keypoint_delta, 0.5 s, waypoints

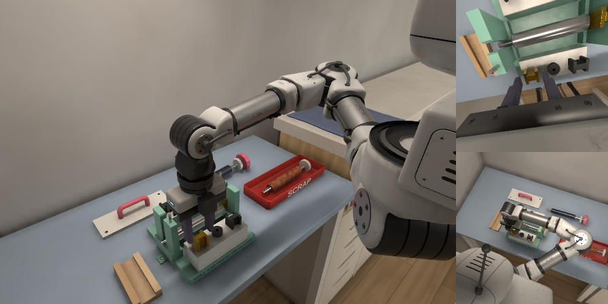R -60 445 435, 0 100 0, 76 1 65, 42. Base. Camera 555, 0 50 87, 100 0 0

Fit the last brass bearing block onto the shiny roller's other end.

R499515500531499526471499473 B500500500
